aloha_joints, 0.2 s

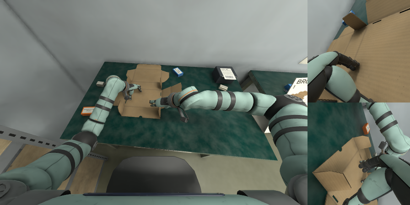R joints 63 51 -68 125 59 -62 19, 425 -38 882, 42 -5 -90, 11 99 0, 81, tips 13 -10 103, 18 89 104, 3 90 105. L joints 37 14 -10 84 57 -86 5, 568 125 793, 2 -1 -100, -76 65 -2, 80, tips 13 6 103, 18 -86 105, 3 -87 105. Torso joints 233. Base. Head 0 49. Camera 136 0 1346, 55 0 -83, 0 -100 0
[0.637, 0.248, -0.183, 1.472, 1.003, -1.496, 0.082, 0.99, 0.013, 0.006, 0.103, 0.018, -0.086, 0.105, 0.003, -0.087, 0.105, 1.105, 0.895, -1.195, 2.185, 1.025, -1.075, 0.330, 1.00, 0.013, -0.010, 0.103, 0.018, 0.089, 0.104, 0.003, 0.090, 0.105, 0.233, 0.000, 0.000, 0.000, 0.001, 0.849]

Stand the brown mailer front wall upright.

[0.642, 0.244, -0.189, 1.435, 0.998, -1.488, 0.072, 0.96, 0.014, 0.003, 0.104, 0.018, -0.087, 0.105, 0.004, -0.089, 0.107, 1.100, 0.892, -1.198, 2.174, 1.021, -1.066, 0.320, 1.00, 0.012, -0.007, 0.104, 0.018, 0.087, 0.105, 0.004, 0.087, 0.105, 0.233, 0.000, 0.000, 0.000, 0.001, 0.849]
